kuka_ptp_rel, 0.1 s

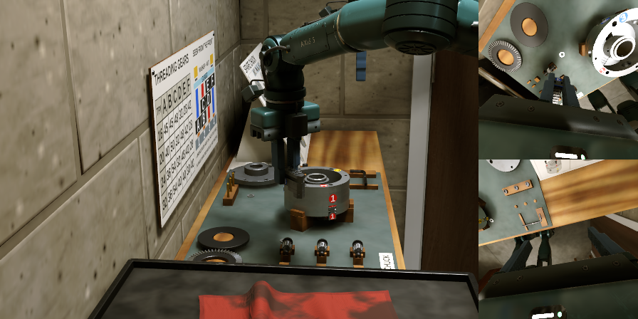R joints 128 73 -113 114 106 -98 41, 378 -341 245, -1 0 -100, -1 -100 0, 110. L joints 110 27 -118 87 110 -74 1, 508 133 146, -1 0 -100, -79 -61 1, 16. Torso joints 428. Base. Camera 406 1196 505, 16 -94 -30, -99 -16 -3

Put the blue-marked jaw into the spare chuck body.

R: PTP_REL {A1 0.11, A2 -0.06, A3 0.08, A4 -0.09, A5 0.13, A6 -0.16, A7 0.00}
L: PTP_REL {A1 -0.87, A2 -4.84, A3 -0.27, A4 -6.38, A5 2.19, A6 -0.09, A7 7.24}
L: GRIP(0.0)
SET_torso({t1 -1.2})
